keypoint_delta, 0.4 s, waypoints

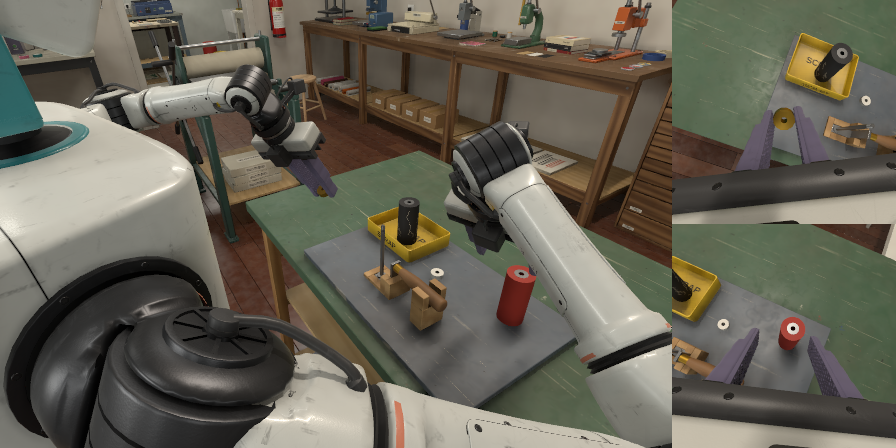R 250 379 482, 38 82 43, 74 0 -67, 70. L -41 378 721, 41 86 30, 82 -20 -53, 29. Base. Camera 550, -2 54 84, 100 4 0

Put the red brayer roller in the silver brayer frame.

R505500489502502498500501496 L500500500476506516523494485 B500500500
